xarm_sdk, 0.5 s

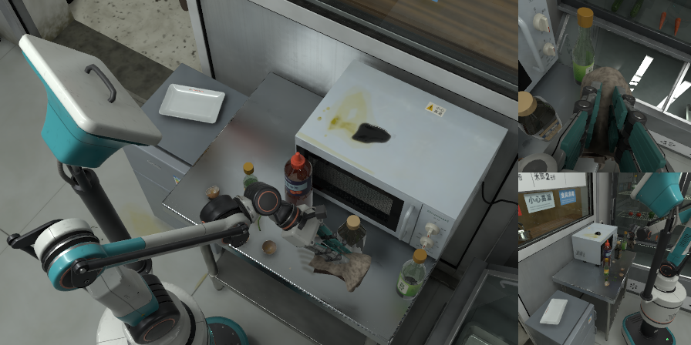R 517 36 1053, 64 -41 -65, -54 -84 0, 17. Camera 305 -543 2498, 4 51 -86, 98 -19 -7
arm.set_servo_cartesian([516.6, 36.1, 1053.1, -180.0, -49.8, -32.6])
arm.set_gripper_position(117)

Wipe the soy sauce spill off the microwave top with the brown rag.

arm.set_servo_cartesian([536.2, 124.1, 1140.9, -180.2, -50.0, -19.6])
arm.set_gripper_position(66)
